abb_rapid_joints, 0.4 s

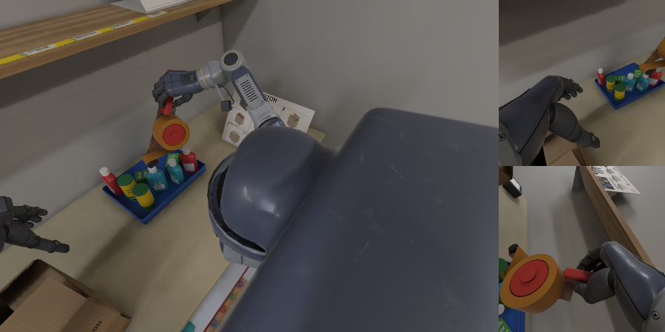R joints 83 62 -44 61 104 -76 -95, 504 -576 437, 66 -5 -75, 57 69 45, 16, tips 15 32 123, 21 63 125, 4 64 124, -12 65 122, -28 62 110. L joints 5 62 -61 87 40 -68 55, 513 -149 400, -7 -42 -90, -94 34 -9, 91, tips 15 6 125, 21 -100 125, 4 -99 126, -12 -100 122, -28 -100 105. Torso joints 823. Base. Head -70 47. Camera 61 -79 833, 23 -64 -74, -94 -34 0
T_ROB_R: MoveAbsJ [83.5,62.0,-44.1,60.6,104.3,-75.7,-95.0], vmax, fine, tool0;
T_ROB_R: g_MoveTo 16.1;
T_ROB_R: Set_thumb [14.9,32.4,123.1];
T_ROB_R: Set_index [20.5,63.0,124.8];
T_ROB_R: Set_middle [4.2,64.1,124.1];
T_ROB_R: Set_ring [-12.5,64.7,122.1];
T_ROB_R: Set_little [-27.8,62.5,109.5];
T_ROB_L: MoveAbsJ [4.8,61.7,-61.1,87.3,40.5,-68.5,55.0], vmax, fine, tool0;
T_ROB_L: g_MoveTo 90.6;
T_ROB_L: Set_thumb [14.7,6.1,124.5];
T_ROB_L: Set_index [21.5,-99.6,125.4];
T_ROB_L: Set_middle [3.9,-99.4,125.6];
T_ROB_L: Set_ring [-12.4,-100.2,121.9];
T_ROB_L: Set_little [-27.7,-99.7,104.8];
Set_torso [822.5];
Set_base [0.0,0.0,0.0];
Set_head [-70.1,47.3];

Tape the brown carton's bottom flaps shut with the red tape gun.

T_ROB_R: MoveAbsJ [76.9,68.9,-41.9,47.2,109.2,-90.0,-111.6], vmax, fine, tool0;
T_ROB_R: g_MoveTo 1.0;
T_ROB_R: Set_thumb [16.6,64.5,108.1];
T_ROB_R: Set_index [20.0,42.4,116.0];
T_ROB_R: Set_middle [4.5,57.4,121.8];
T_ROB_R: Set_ring [-12.1,61.2,120.7];
T_ROB_R: Set_little [-27.3,61.1,109.2];
T_ROB_L: MoveAbsJ [4.9,61.6,-61.1,87.4,40.5,-68.5,55.0], vmax, fine, tool0;
T_ROB_L: Set_thumb [14.8,6.6,124.4];
T_ROB_L: Set_middle [4.0,-99.5,125.6];
T_ROB_L: Set_ring [-12.3,-100.3,121.9];
T_ROB_L: Set_little [-27.7,-99.3,105.4];
Set_base [0.0,-0.1,0.0];
